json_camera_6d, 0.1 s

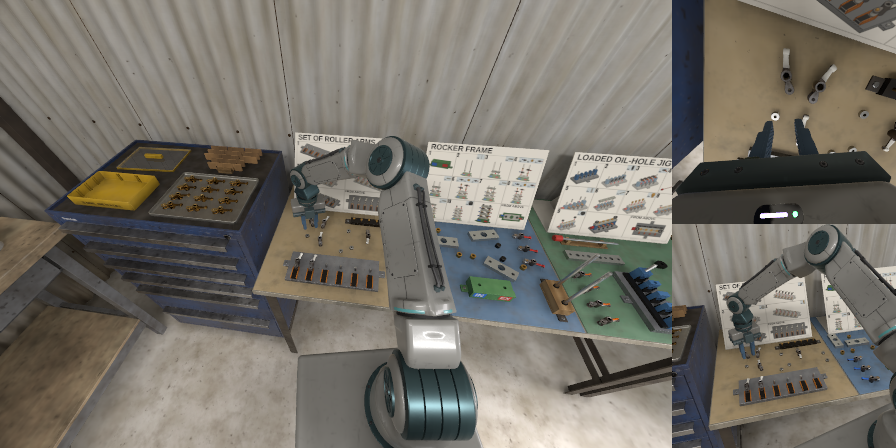R -95 3 932, 0 68 73, 98 -16 14, 30. Base. Head -4 48. Camera 755, 0 -67 -74
{"arm": {"position": [-0.095, 0.003, 0.932], "rotation": [-0.215, -0.717, 0.663, 0.977, -0.159, 0.145], "gripper": 0.030}, "base": [0.000, 0.000, 0.000], "head": [-0.072, 0.838]}

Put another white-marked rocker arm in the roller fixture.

{"arm": {"position": [-0.098, -0.029, 0.967], "rotation": [-0.325, -0.699, 0.637, 0.946, -0.236, 0.224], "gripper": 0.030}, "base": [0.000, 0.000, 0.000], "head": [-0.072, 0.838]}
